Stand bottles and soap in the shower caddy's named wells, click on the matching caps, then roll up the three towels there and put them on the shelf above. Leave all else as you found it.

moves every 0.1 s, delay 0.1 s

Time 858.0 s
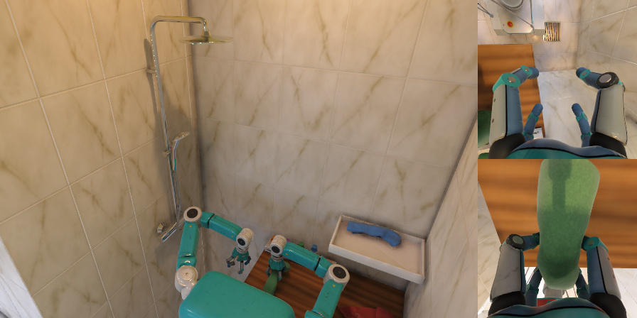C530 R553815509501600502525502403046t500467624i525500623m500527623r475500623e611773467 L501810519482598510405485472077t500545623i545500623m500455623r455500623e446754545

R506479491502506499500e508480492
R505480491501505500500e507484493
R504483492501504500500e505490495
R503488495501503499500e502493497
R502493497e502497498
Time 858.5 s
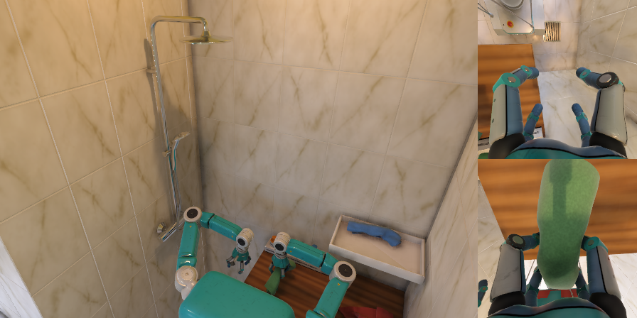C530 R556806504502600505516505401046t500467624i525500623m500527623r475500623e614765464 L501810519482598510405485472077t500545623i545500623m500455623r455500623e446753545

hold
hold
hold
hold
hold
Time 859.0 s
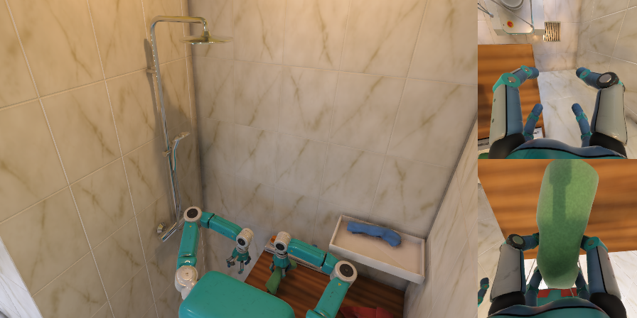C530 R557805504503600505516505401046t500467624i525500623m500527623r475500623e615765464 L501810519482598510405485472077t500545623i545500623m500455623r455500623e446754545

hold
hold
hold
hold
hold
R502493496501503500500
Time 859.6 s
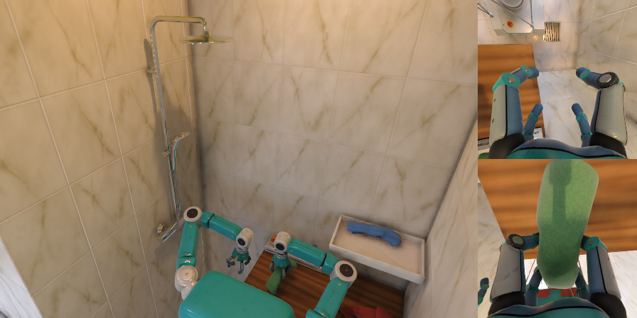C530 R557805504503600505515505401046t500467624i525500623m500527623r475500623e615765464 L501810519482598510405485472077t500545623i545500623m500455623r455500623e446753545

R505486493502505500500
R510479488503508500500e510476485
R513473485504511499500e513469479
R514470483505513499500
R514470483505513500500
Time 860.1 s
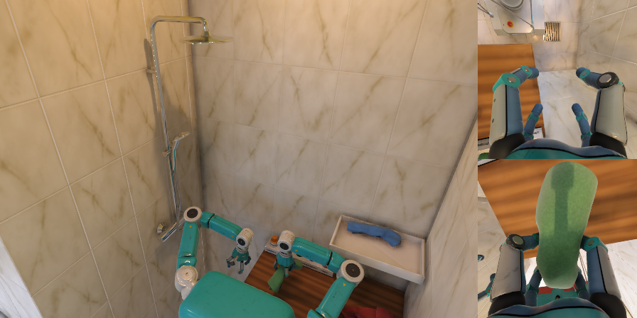C530 R562794498505599511499511401046t500467624i525500623m500527623r475500623e620754456 L501810519482598510405485472077t500545623i545500623m500455623r455500623e446754545

R515470483505512500500
R515470483505512499500
R514471483505512499500e508479477
R514470484505512499500m500499500e506473472
R515470484505512499500t500501499e506476472
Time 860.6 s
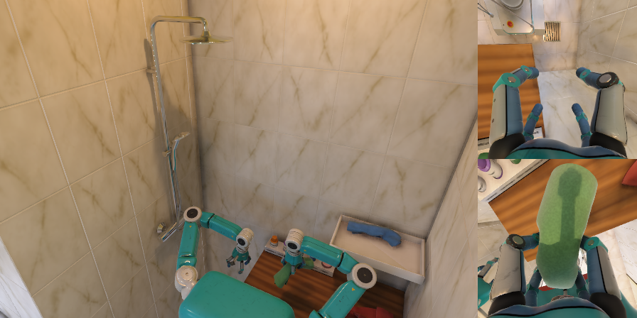C530 R571777488510597520475522406045t500467624i525500623m500527623r475500623e624743443 L501810519482598510405485472077t500545623i545500623m500455623r455500623e446754545

R516471484505512500500i499500500e506483474
R517472485505512501500
R518471485506511501500
R519471486506511501500
R519472486506511501500
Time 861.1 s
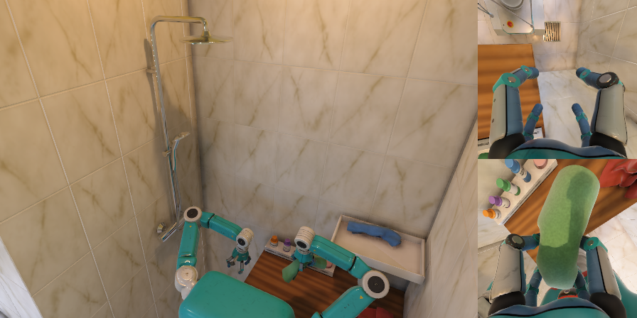C530 R579763481513595527457530415044t500468623i525500623m500526623r475500623e628736428 L501810519482598510405485472077t500545623i545500623m500455623r455500623e446754545

R519472487506511501500e503489469
R520472487507511501500e502488467
R520471486507511501500e502492471
R519472486506511501500
R519473487506511501500
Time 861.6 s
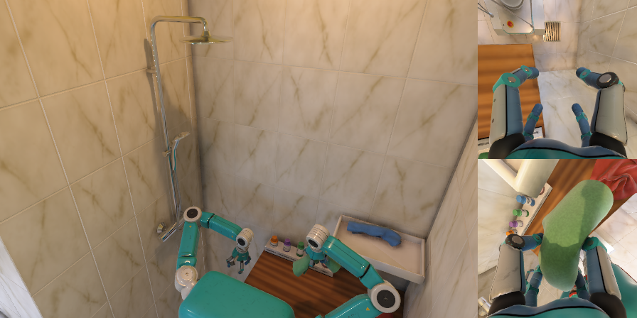C530 R590749474517592536440539430044t500468623i524500623m500526623r475500623e629732413 L501810519482598510405485472077t500545623i545500623m500455623r455500623e446754545

R519472487507511501500e500496477
R520471487507511502500e498494475
R520472487507511502500
R523474490507511501500
R526477493506511501500e499499485
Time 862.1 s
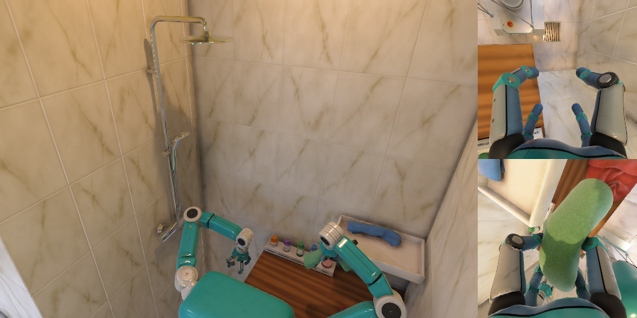C530 R602735468523587543426544449044t500468623i524500623m500526623r475500623e629730402 L501810519482598510405485472077t500545623i545500623m500455623r455500623e446754545

R529480496505510502500r501500500e499499484
R531483499505508502500e501502488
R532486502505507502500e503504493
R534488505504506502500e503505496
R534489505504506502500
